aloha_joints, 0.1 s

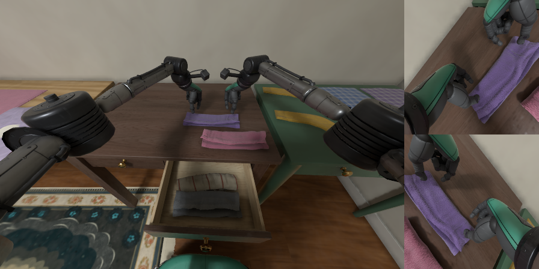R joints 96 15 -75 44 77 -67 8, 721 -93 825, -21 0 -98, 91 36 -19, 20, tips 15 22 124, 15 71 126, 6 44 74, -10 40 66, -22 39 59. L joints 97 11 -79 39 80 -64 7, 723 66 820, -21 0 -98, -91 38 19, 20, tips 15 -22 125, 15 -71 125, 6 -43 74, -10 -40 66, -21 -39 60. Torso joints 154. Base. Head 3 32. Camera 195 5 1194, 69 4 -72, 5 -100 -1
[1.697, 0.190, -1.385, 0.688, 1.398, -1.122, 0.118, 0.21, 0.015, -0.022, 0.125, 0.015, -0.071, 0.125, 0.006, -0.043, 0.074, -0.010, -0.040, 0.066, -0.021, -0.039, 0.060, 1.670, 0.267, -1.314, 0.769, 1.336, -1.161, 0.132, 0.21, 0.015, 0.022, 0.124, 0.015, 0.071, 0.126, 0.006, 0.044, 0.074, -0.010, 0.040, 0.066, -0.022, 0.039, 0.059, 0.154, 0.000, 0.000, 0.000, 0.052, 0.557]

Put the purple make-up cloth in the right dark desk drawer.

[1.681, 0.166, -1.381, 0.637, 1.397, -1.102, 0.087, 0.21, 0.015, -0.022, 0.124, 0.015, -0.071, 0.125, 0.006, -0.043, 0.075, -0.010, -0.040, 0.066, -0.021, -0.039, 0.060, 1.657, 0.233, -1.313, 0.713, 1.331, -1.136, 0.108, 0.21, 0.015, 0.023, 0.124, 0.015, 0.071, 0.126, 0.006, 0.044, 0.075, -0.010, 0.040, 0.065, -0.021, 0.039, 0.059, 0.154, 0.000, 0.000, 0.000, 0.052, 0.557]
